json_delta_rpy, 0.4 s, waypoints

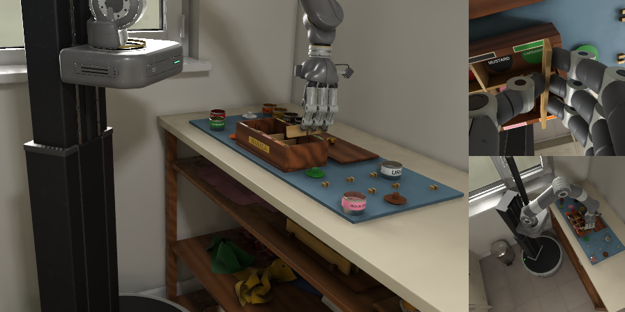R 502 245 131, 2 -13 -99, 54 -83 12, 0, tips 0 -12 175, 30 9 177, 0 9 178, -30 10 177. Base. Camera 737 -1137 516, -30 90 -33, 94 33 4

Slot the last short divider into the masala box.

{"arm": {"position": {"x": -42.7, "y": 11.5, "z": 0.9}, "rotation": {"roll": 0.4, "pitch": -0.3, "yaw": 14.3}, "thumb": {"thumb_x": 0.0, "thumb_y": 28.2, "thumb_z": -16.4}, "index": {"index_x": 0.0, "index_y": -13.0, "index_z": -6.4}, "middle": {"middle_x": 0.0, "middle_y": -17.7, "middle_z": -7.9}, "ring": {"ring_x": 0.0, "ring_y": -15.5, "ring_z": -6.8}}}
